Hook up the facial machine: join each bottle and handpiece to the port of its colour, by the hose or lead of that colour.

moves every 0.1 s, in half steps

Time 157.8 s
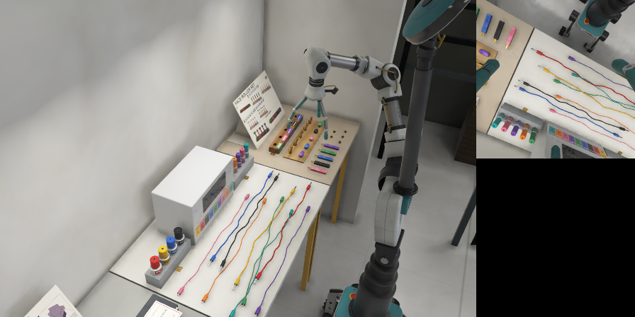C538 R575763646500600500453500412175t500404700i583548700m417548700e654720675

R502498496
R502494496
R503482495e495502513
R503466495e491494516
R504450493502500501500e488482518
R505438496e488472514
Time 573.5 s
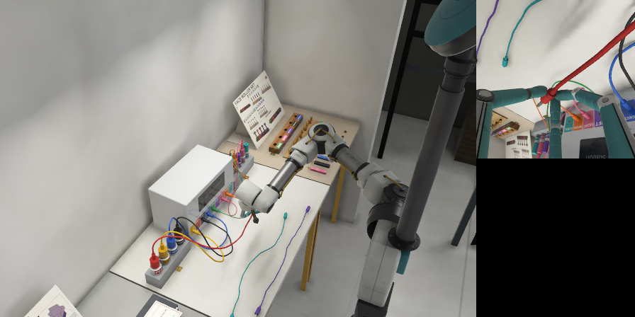C538 R510829586504585553402494517006t500480698i503502699m496502700e579746599

R447482464501448498500
R439494462501448498500
R431500460501448498500e478496486
R429504459501448498500e478498486
R427506458501448498500e481510490
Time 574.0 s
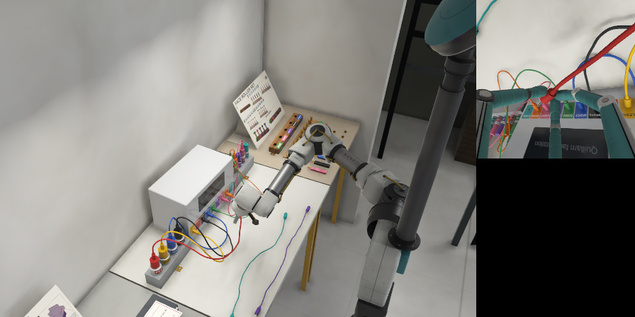C538 R496829579487584552402496482006t500480698i503502699m496502700e575744597

R430512462501448498500
R433518468501448498500
R438524476501448498500
R441530482501446498500
R447540489501446498500
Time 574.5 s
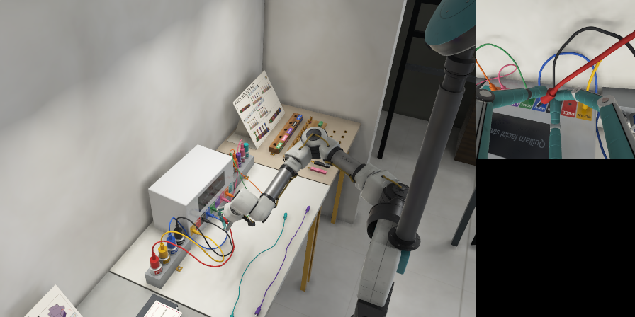C538 R482833573471585545414498449006t500480698i503502699m496502700e572747595

R452548497501446498500
R459556505501448498500
R462562511501450498500
R469562515501454498500
R473558517500458500500e518524512
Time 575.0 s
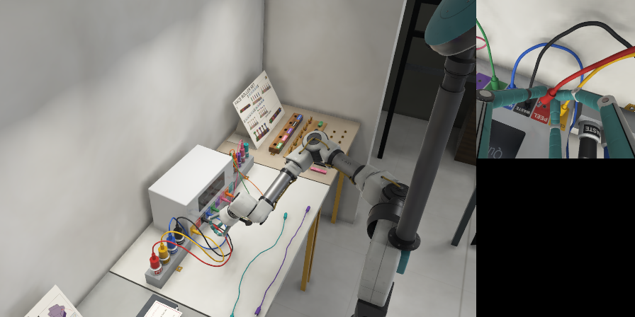C538 R473845574459585533436500423006t500480698i503502699m496502700e574753597

R479548514500464500500
R484538512500472500500
R492522507500482500500
R496510503
hold
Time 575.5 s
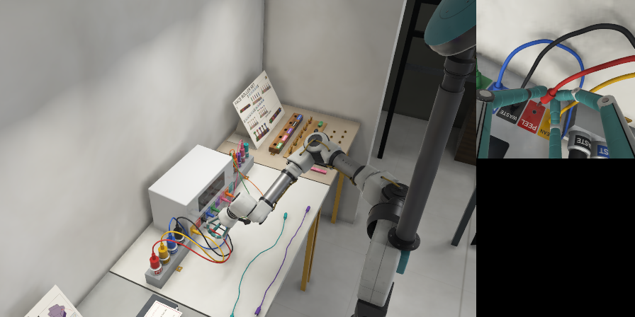C538 R470852576455585527449500414006t500480698i503502699m496502700e577756598

hold
hold
R497502501505494507500
R495504504509488514500
R491506509509488514500
R485502510
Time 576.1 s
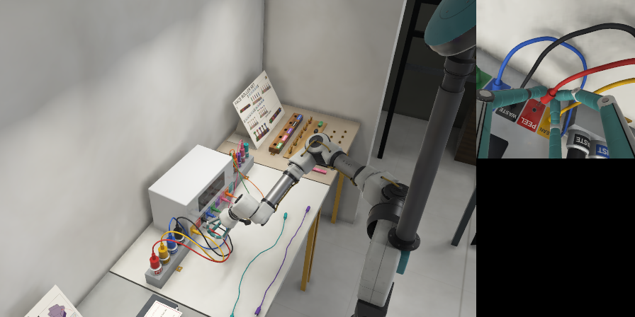C538 R469852577450582527453500412006t500480698i503502699m496502700e578758599

R480498512503496504500
R478498511
R479498509
R479496509
R478496511
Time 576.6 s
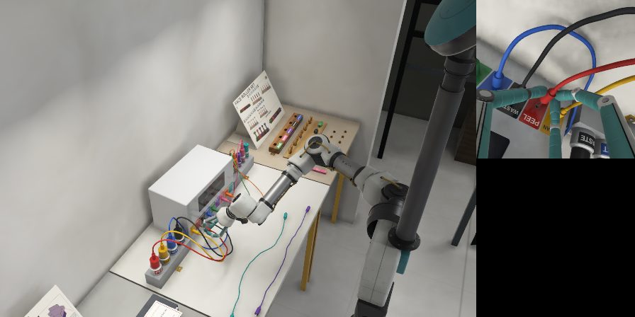C538 R464853579448581527455500411006t500480698i503502699m496502700e577759598

R477496513497500501500
R478496515489500508500
R480496516482500513500
R482496513492500507500t500521493i470482482m531483482
R476496510509500496500t500525491i466480479m534481479e471488482
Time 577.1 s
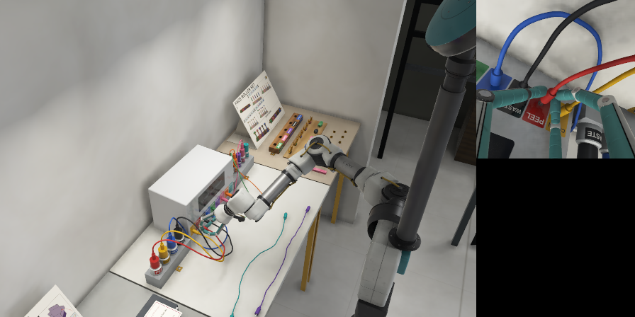C538 R461852582445581522455493411006t500480698i504502699m497502699e579760599

R474500502526500485500t500528490i462478476m538479476
R474498497533500481500t500529489i460478475m539478475
R476496503515500492500
R476494510494498506500m538478475
R480494516475498516500
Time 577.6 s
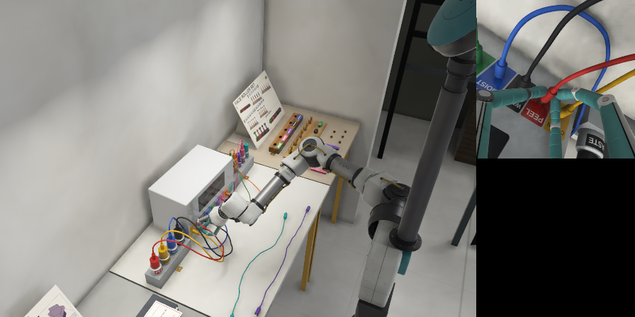C538 R459853582451582531454506411005t500480697i505501699m499501698e571757594

R482492517471498521500
R480494512487498511500i459478474
R479496505507498499500m535478477
R485496499514498494500
R491496495
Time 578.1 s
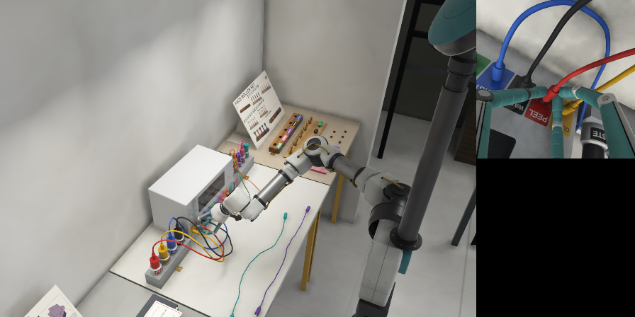C538 R458853583448582525454498411008t500480697i508500701m503502696e574759596

Ri456479473
hold
hold
hold
R491496500502498501500t500487500i498503499m492502503
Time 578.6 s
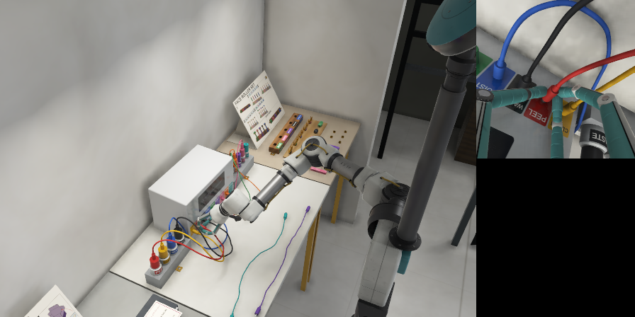C538 R458853583448581527454500411007t500480697i508501701m502502697e573759596

Rt500488500
R493496501t500487500
Rt500492501m498501501
Rt500498502
Rt500501502
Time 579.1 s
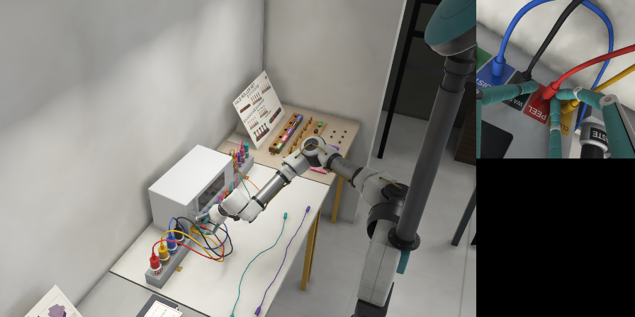C538 R457852583448581527455500411019t500466698i506503700m494503700e573759596

Rt500504503
Rt500502501
Rt500501500
Rt500498499
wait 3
R515496490498504495500
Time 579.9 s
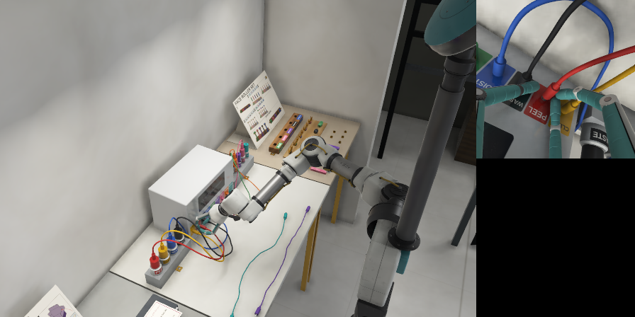C538 R457852583448581527455500411019t500467699i506503700m494503700e573759596

R529496484494508490500e496482500
R540494481492510485500
R543494484492510485500
R531494489495508488500
Rm501499499
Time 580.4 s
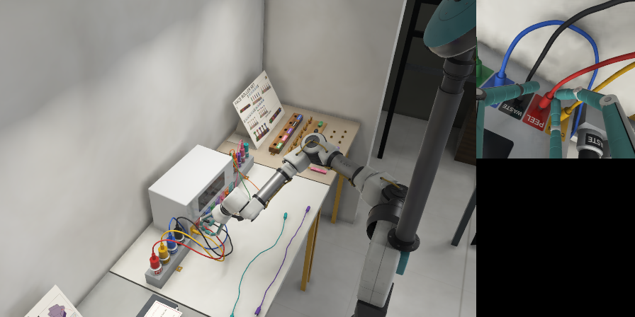C538 R464852581456586526450500414019t500467699i506504700m494504700e573755596

R509498496m502498499
Rm502497498
Rm501499500
hold
Rt500512501
Rt500508502m501500500
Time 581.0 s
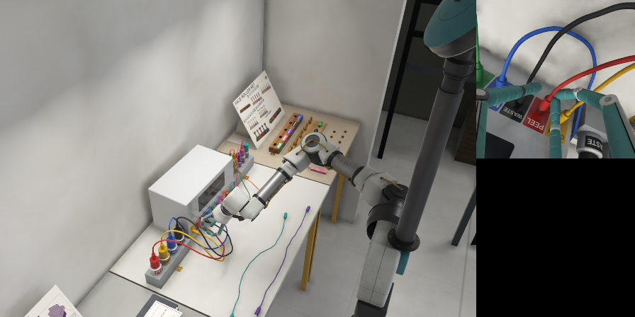C538 R465852580457587526449501414014t500474700i506504700m494503700e573754596

Rt500509502
Rt500511500m501501500
Rt500513499
Rt500513498m500500499
Rm500499500
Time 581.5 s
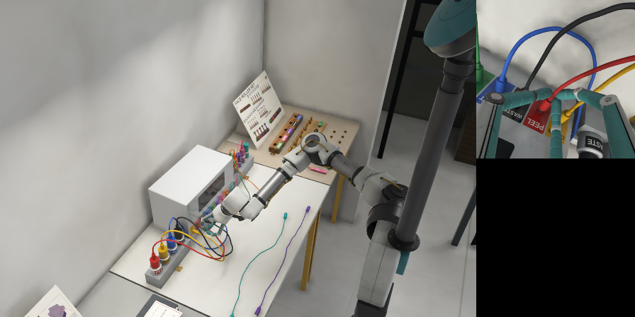C538 R465852581457587526449501414005t500488701i506504700m494505700e573754596

Rt500512498
Rt500515497m501496500
Rt500516496m501494499
Rt500518494m501491498
Rt500517493m502488497
Rt500516493m502485496
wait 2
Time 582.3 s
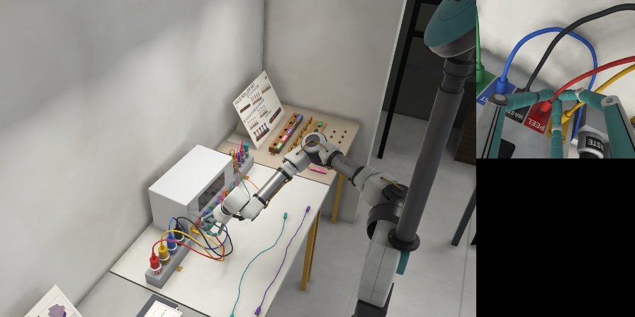C538 R465852581457587526449501414004t500492701i506507700m494506700e573754596

R491498500t500503498m500496499
R485498503t500505497m500494499
R480496507t500508497m500492499
R479496509t500512496m499490499
R478498511t500515495m496488500
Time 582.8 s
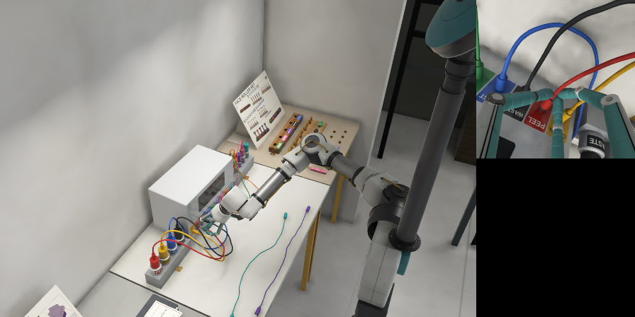C538 R463852581458587526449501414004t500490700i509505701m499505698e572754595

R475498512t500519495i497497499m491487502
R475500514
R472500514t500505499i496498499m491497503
R466500516t500508497m485496503
R463500519t500512496i494498498m478494504
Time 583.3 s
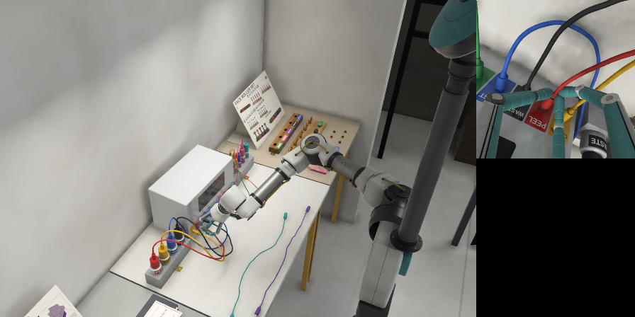C538 R463852582459587526449501414006t500489700i510505701m501506697e571755594

R460498519t500516495i494498498m471492505
R458498518t500520494i495498498m468494506
R457498520t500520495m467495507
R460498519
R473498513
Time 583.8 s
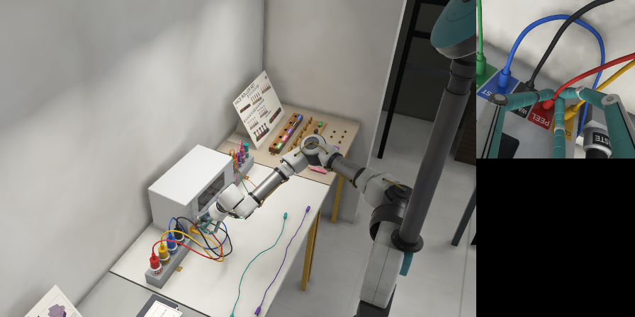C538 R460852584459587526448501414006t500491701i509506701m499508698e570755593

R496502500t500503498i494496497m493493502
R503500495t500506497i491494497m489488503
Rt500508496i489492495m486484503
Rt500513494i486491494m484485503
Rt500519493i485492493m483486503
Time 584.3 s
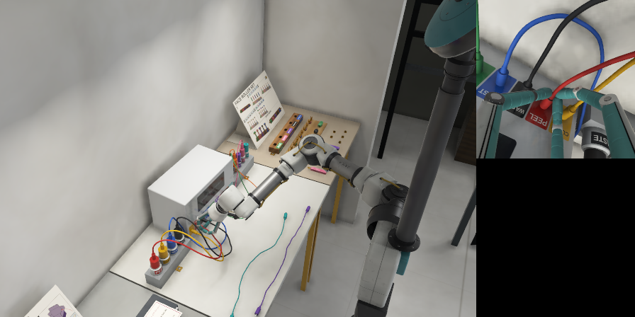C538 R460852583457587526449501414004t500488700i506503700m497505700e571755594

R502498501t500524492i485493493m482486503
R502498501
hold
Rt500485500i501499500m499495499
Rt500489498i502498500m498492497
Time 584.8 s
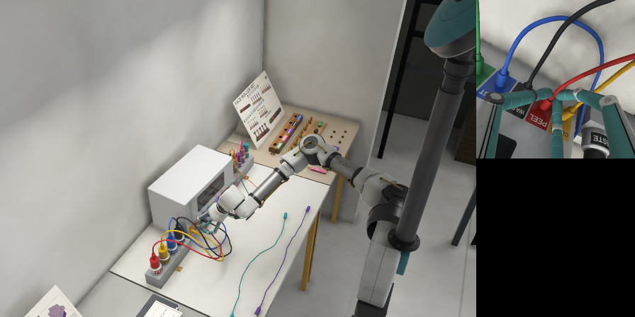C538 R460852582457587526449500414007t500484700i505503700m495505700e571755595

Rt500492496m498490496
Rt500484499i500500499m497489496
Rt500486502i499501500m496489498
Rt500491503m494491501
Rm494493503
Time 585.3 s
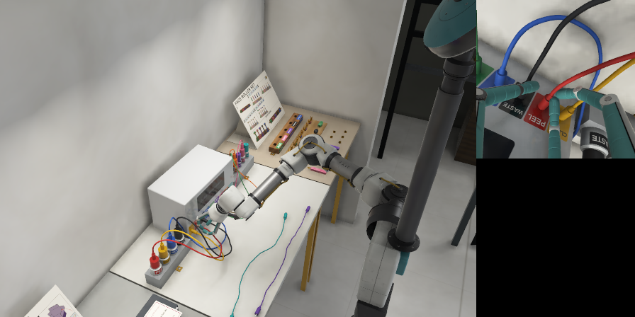C538 R460852582457587525449500414018t500466700i507503700m495501697e571755594

Rt500501500m495495504
Rm496497505
Rm494500505
Rm492502504
Rm490504501
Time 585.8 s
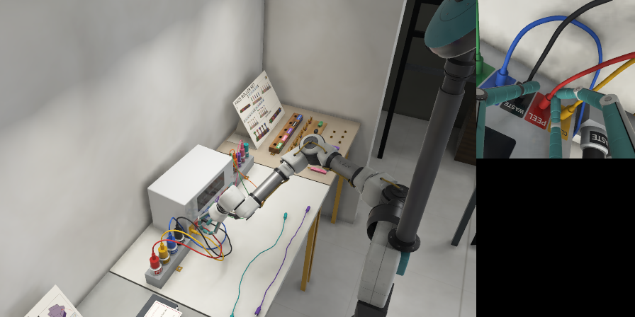C538 R460852582457587526449500414018t500467700i507504700m496503702e571755595

Rm489503499
Rm488502497
Rm489499497
R502494501t500498501m494496499
R511476492t500497501m505494500
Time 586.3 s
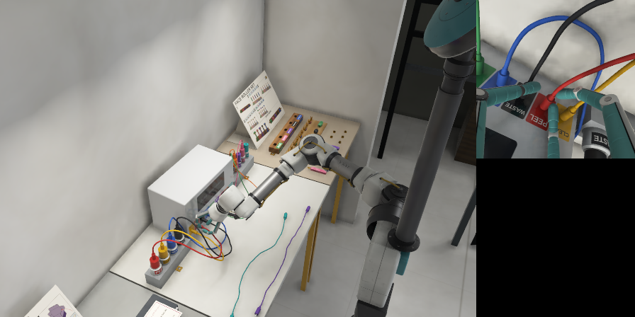C538 R460852583457587526449501414024t500468700i506504700m484505698e571755594

R525454484500502500500t500495502m511495503e517468511
R538426471499510502500t500496501m513499503
R550408459499522502500t500501500m509500501
R560396448499534502500t500504499m502501499
R567390443499542502500t500504498m499501498
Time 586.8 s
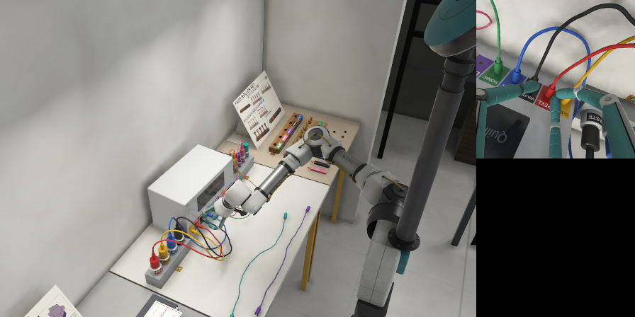C538 R469837577460586530439499421018t500467701i507503700m496502700e575748597

R575392433499550502500e498442492
R578398426498556504500
R583416413500560504500t500501500
R587438402500562504500
R588464391499562502500e447476455
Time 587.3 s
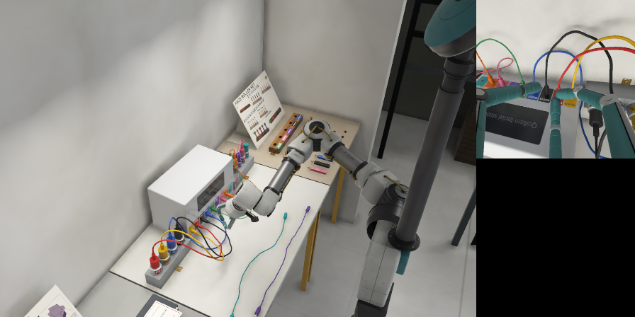C538 R485820562471586543414496449017t500469699i507503700m495503699e572738594

R588484384499560502500e439486449
R588498379499558502500e432498441
R586510378498556504500e433488434
R584520382498556504500e432482425
R579530388498556504500e434470417
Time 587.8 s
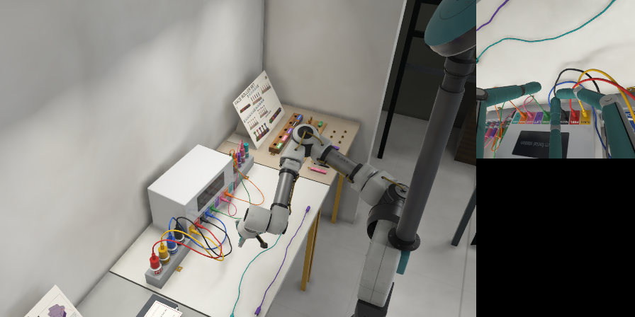C538 R503821540487586550401493486017t500469699i507503700m495503699e559735581

R568544403498556504500e438478417
R554554420498552504500e448500431
R539558444499544502500e460522451
R526554460499534502500e471532469
R515536476499522502500
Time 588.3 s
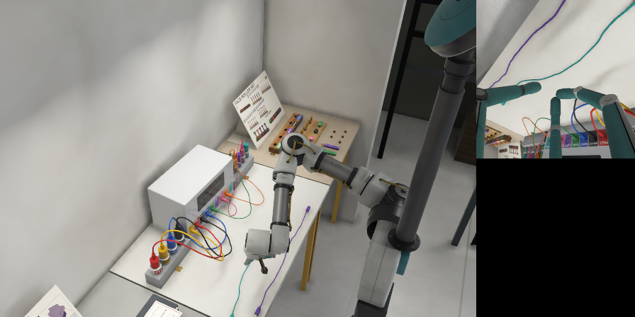C538 R513832527501586551402491517017t500469699i507503700m495503699e548735568

R509520487
hold
hold
hold
hold
B500498500
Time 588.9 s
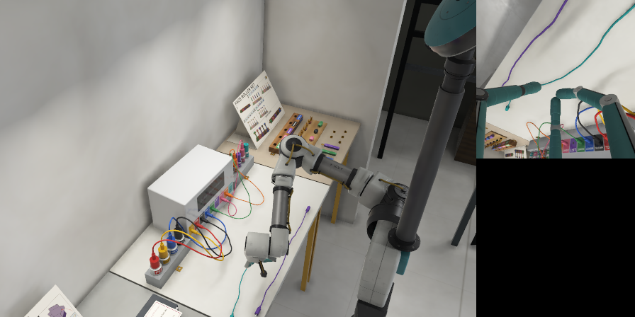C538 R514834526502586551402491520017t500469699i507503700m495503699e547737567

B501491500
B502481500
B504469500
B505458500
B506449500
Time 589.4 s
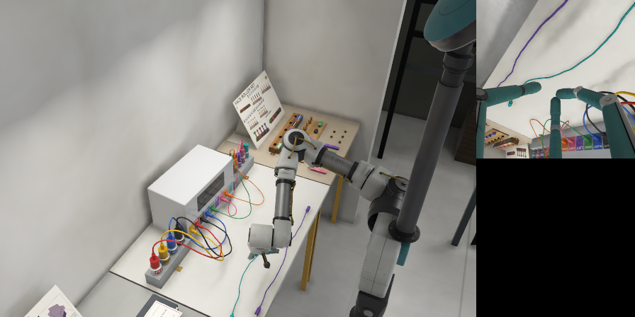C538 R518834539503586551402491520017t500469699i507503700m495503699e552737579

B507443500
B507438500
B508435500
B508433500
B508432500
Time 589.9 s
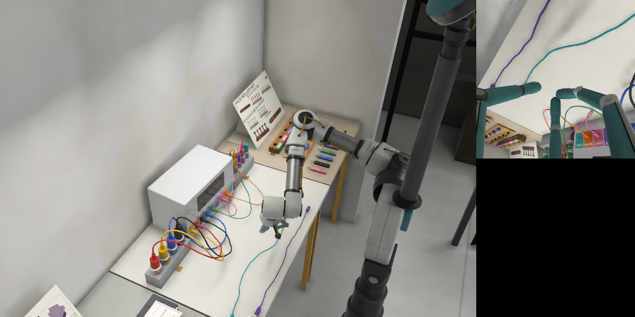C538 R530834572502586551402491520017t500469699i507503700m495503699e563737610

B508432501
B508434501
B507439500
B506446500
B505453500
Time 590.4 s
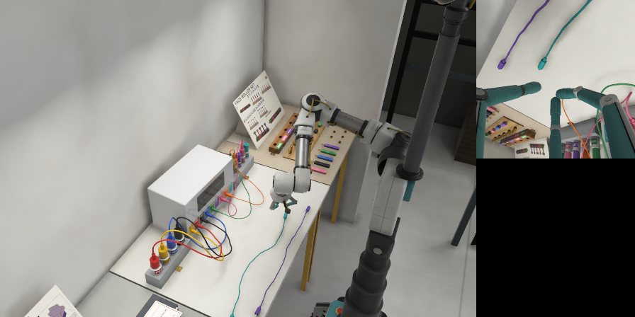C538 R542834603502586550402491520017t500469699i507503700m495503699e574737641

B505462500
B504472500
B502483500
B500492500
hold
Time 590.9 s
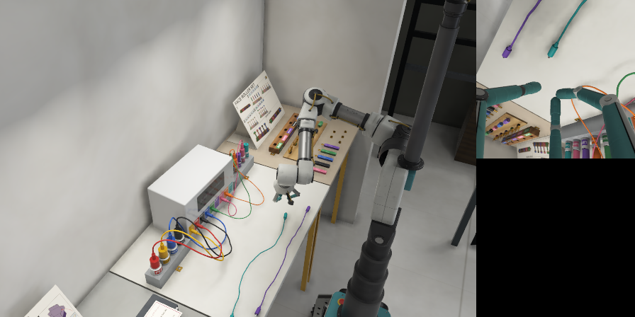C538 R545834613502586551402491520017t500469699i507503700m495503699e577737652

hold
hold
hold
hold
hold
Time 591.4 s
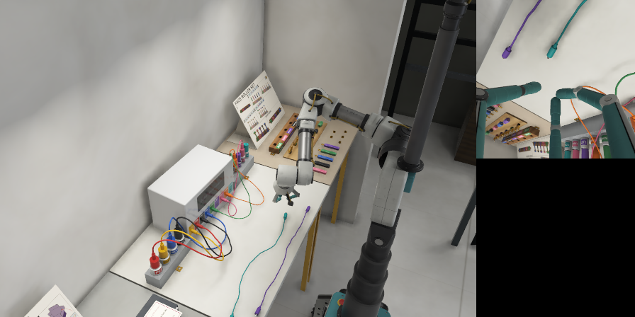C538 R545834612502586551402491520017t500469699i507503700m495503699e578737653

hold
hold
hold
R503520495
R506542494500502500500
R509570491
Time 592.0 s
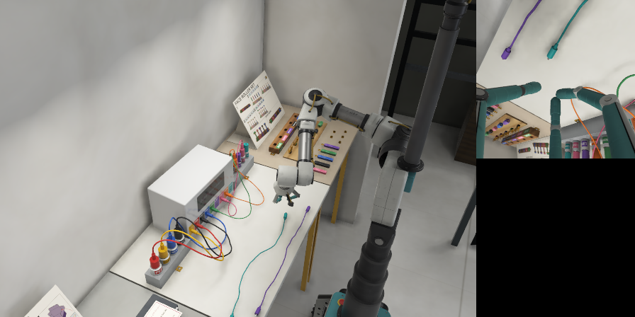C538 R545836612502586551402491520017t500469699i507503700m495503699e578738653

R510586490500502500500
R512590491500502500500
R510586490500502500500
R509574491500502500500
R509560491500502500500e495538493
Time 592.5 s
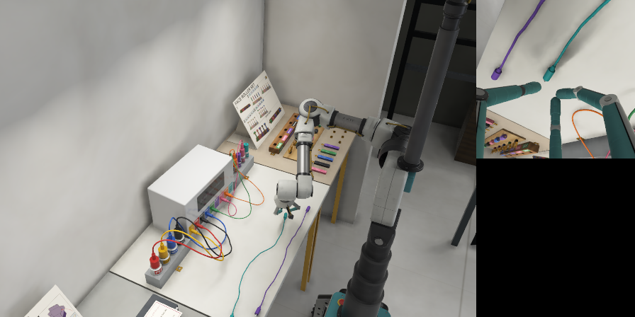C538 R547853611504586551403492522017t500469699i507503700m495503699e575750651

R506538494e497522496
Re497508496
hold
hold
hold
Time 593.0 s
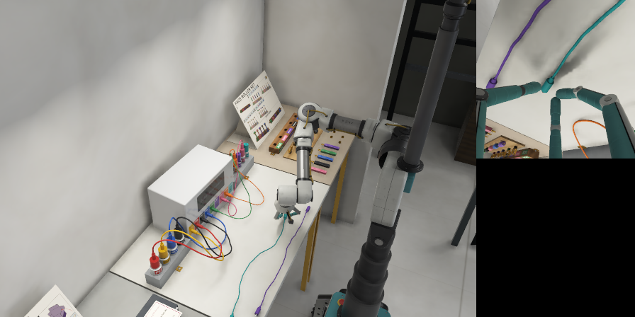C538 R548858610504586551403491522017t500469699i507503700m495503699e574753649

hold
hold
R501498498
R502498501
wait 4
R502510505
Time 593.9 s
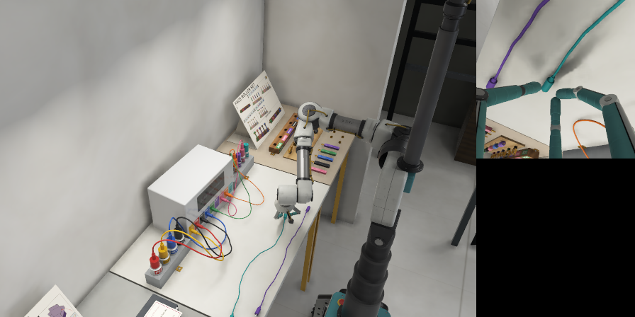C538 R548858611504586551403491522017t500469699i507503700m495503699e575752650

R504524514
R506536519500498500500
R506540522
R506538514
R502532508
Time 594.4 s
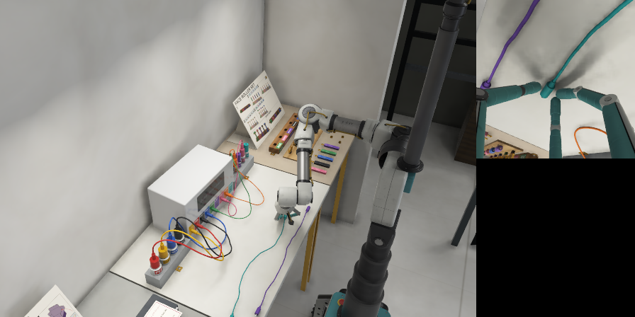C538 R549864614504586550403492522017t500469699i507503700m495503699e576756652

R501520503
hold
Ri499500500
Rt500499501
Ri499499499
Rt500498502
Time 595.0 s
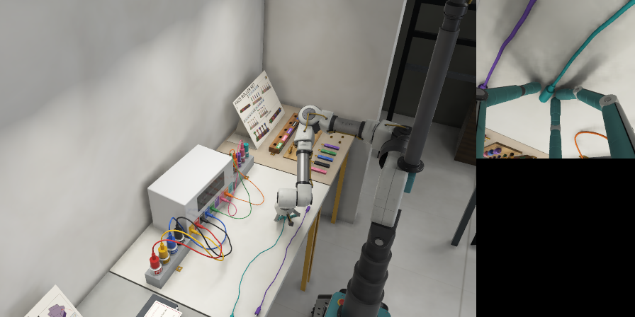C538 R549866615504586551403492521016t500469699i506503699m494503700e576757652

Rt500502500i497498500m503499500
Rt500505500i496498500m504498500
hold
hold
Rt500505500
hold
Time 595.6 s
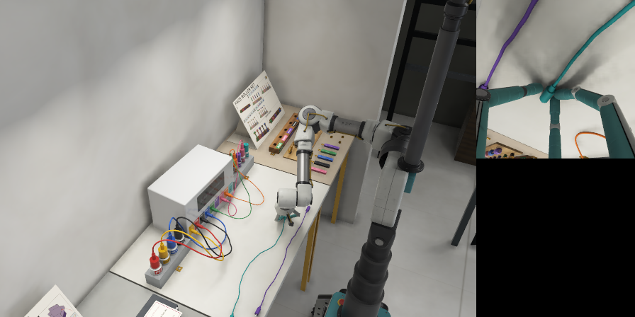C538 R549866615504586550403492522012t500473699i505502700m495502701e576758652

Rt500505500
Rt500505500
hold
Rt500505500
Rt500501500m504499498
Rt500513496i483491492m519491491
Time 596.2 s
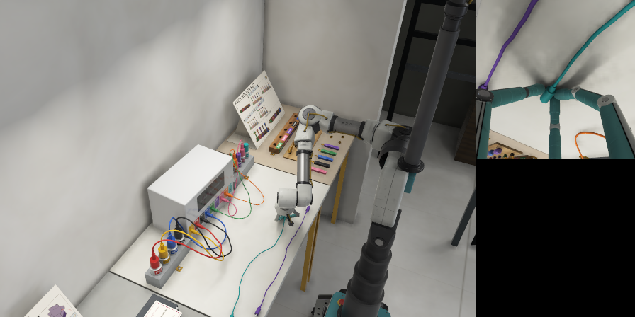C538 R549866615504586551403492522010t500476699i505502700m495502700e576758652

R500498500t500525491i469483482m533483481
R501488498t500532488i460478474m541478474
R503468499496504507500
R503448499491510513500t500526491i464480478m537480478
R503430504487516520500t500519494i471484484m529484484
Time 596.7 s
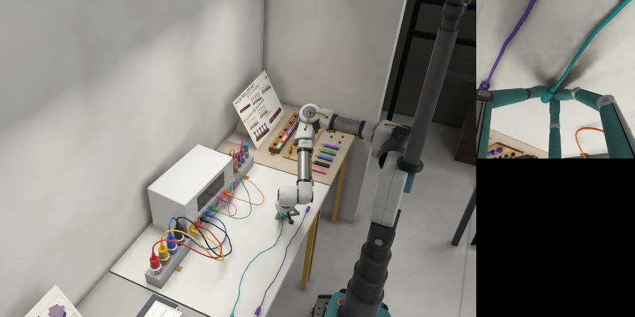C538 R549863615502587549403490523005t500480698i503501699m497500699e577756654

R503418511482520525500e546446566
R500414525479524530500
R497416544477526531500
R493422569476526532500
R491430588476526532500
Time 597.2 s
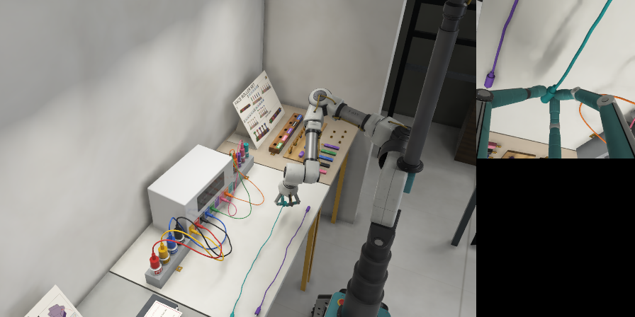C538 R548848620492593536412476540006t500479698i504501699m497500699e590746670

R488438603475528534500
R487446609475528534500e652492605
R486450611475528534500e658498594
R486452611475528534500e658502578
R486454611477528535500e659510568
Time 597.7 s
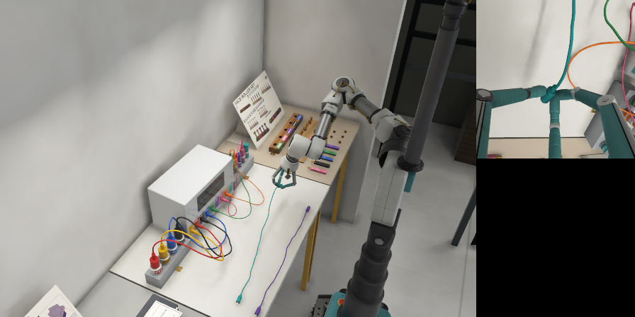C538 R544837641476594522428467561006t500479698i504501699m497500699e619744691

R485454612477528535500e657514555
R486454611477526535500
R486454611475526534500
R488456611475528534500
R488456611475528534500
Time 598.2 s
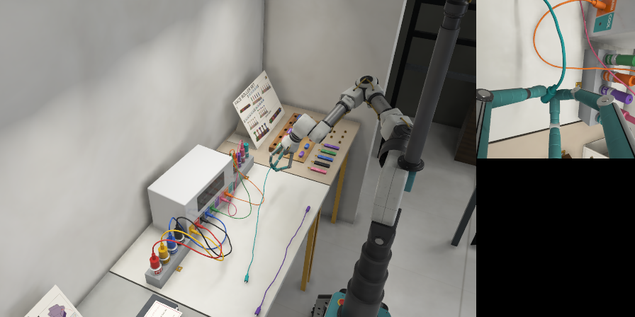C538 R539829663458590513449465579006t500479698i504501699m497500699e648747699

R488456611477528535500
R486456611477528535500
R486456611477528535500
R484456610475528534500
R482460606475528534500
